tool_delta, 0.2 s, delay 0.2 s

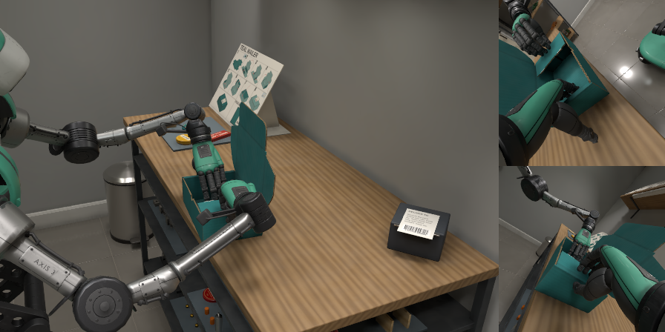R -45 594 1028, -15 83 53, -24 -55 80, 24, tips 15 26 124, 21 64 124, 4 66 124, -13 66 122, -28 68 109. L -116 652 1243, 7 99 11, -30 -8 95, 94, tips 15 7 124, 21 -100 126, 4 -103 125, -12 -102 122, -28 -101 104. Base. Camera 1452, 0 42 91, 100 -1 0

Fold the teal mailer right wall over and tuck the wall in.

R499497524526500500488t500505499i500501500m500499500r500498500l500498500 L501500513496502501502t500501500i500499500m501494501r500500500l500499500 B500500501
